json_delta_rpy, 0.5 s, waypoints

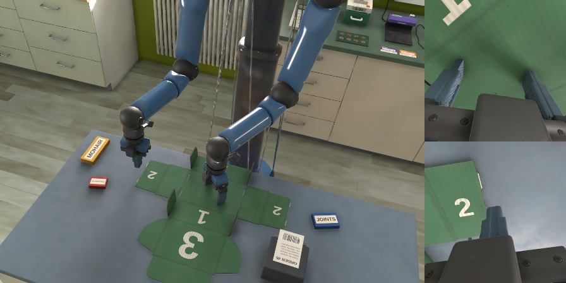R 453 -303 46, 0 0 -100, 0 -100 0, 0. L 461 -3 15, 0 0 -100, -71 -70 0, 89. Base. Camera 1298 212 1133, -68 -19 -71, -31 95 4

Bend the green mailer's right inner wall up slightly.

{"right": {"position": {"x": 5.5, "y": -0.6, "z": -2.2}, "rotation": {"roll": -0.1, "pitch": 0.1, "yaw": -0.1}}, "left": {"position": {"x": -1.2, "y": 0.4, "z": -14.1}, "rotation": {"roll": 0.1, "pitch": 0.1, "yaw": 0.0}}, "base": {"forward": 0.3, "left": -0.3, "turn_left": 0.0}}
